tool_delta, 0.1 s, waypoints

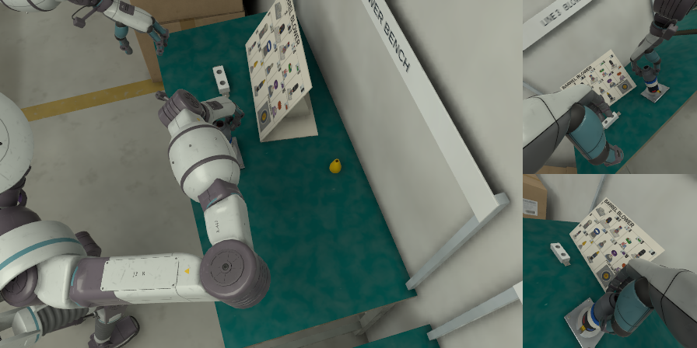R -142 1178 756, -1 100 0, 77 0 64, 46, tips 21 23 153, 30 90 155, 6 90 154. L -364 1065 966, -1 100 0, -100 -1 -4, 69, tips 22 -13 154, 30 -103 155, 6 -103 155. Base. Camera 1340, -2 89 46, 100 2 0

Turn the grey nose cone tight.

R502503499498499577485t504524495i500484496m500491497 L499501500500500500501t500500500i500500500m500500500 B500500500
